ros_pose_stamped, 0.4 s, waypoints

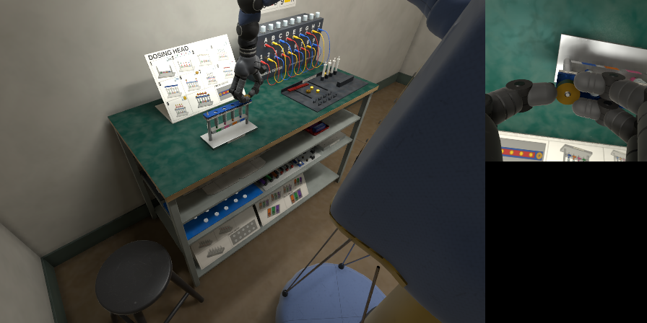R 714 -96 940, 0 0 -100, -3 100 0, 16, tips 0 -21 158, 15 17 159, -15 18 160. Base. Camera 26 554 1474, 54 -49 -68, -67 -74 -1
pose: {position: {x: 0.7141, y: -0.0965, z: 0.9403}, orientation: {x: -0.016, y: 1.000, z: -0.001, w: 0.001}}
gripper: {position: 0.0160}
thumb: {thumb_x: 0.0000, thumb_y: -0.0210, thumb_z: 0.1583}
index: {index_x: 0.0152, index_y: 0.0171, index_z: 0.1594}
middle: {middle_x: -0.0152, middle_y: 0.0178, middle_z: 0.1596}
base: {forward: 0.0000, left: 0.0000, turn_left: 0.000}

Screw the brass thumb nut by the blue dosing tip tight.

pose: {position: {x: 0.7137, y: -0.0950, z: 0.9402}, orientation: {x: 0.359, y: 0.933, z: 0.000, w: 0.000}}
gripper: {position: 0.0015}
thumb: {thumb_x: 0.0000, thumb_y: -0.0171, thumb_z: 0.1567}
index: {index_x: 0.0152, index_y: 0.0147, index_z: 0.1583}
middle: {middle_x: -0.0152, middle_y: 0.0156, middle_z: 0.1584}
